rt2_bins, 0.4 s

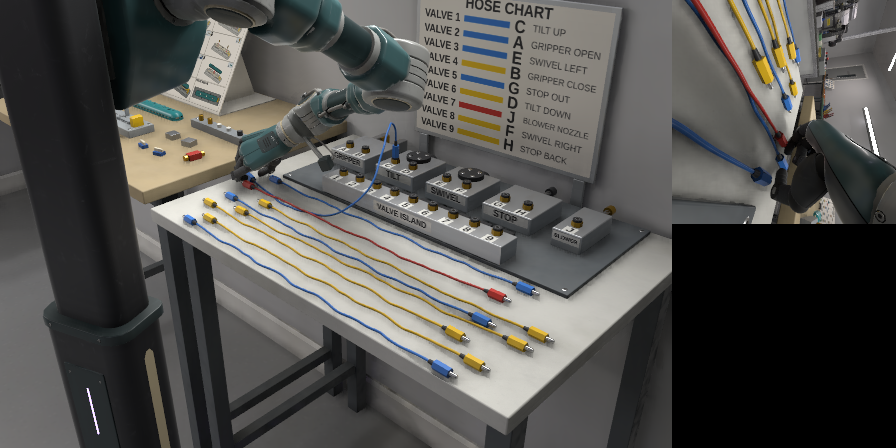R 484 124 9, 36 55 -75, -84 54 -1, 11, tips 17 28 106, 17 66 108, 6 43 74, -10 40 66, -21 39 60. Base. Camera -656 -643 600, 79 39 -46, 43 -90 -2

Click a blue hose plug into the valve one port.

0 128 128 124 128 128 128 223 128 128 128 128 128 128 128 128 128 128 128 128 128 128 128 128 128 128
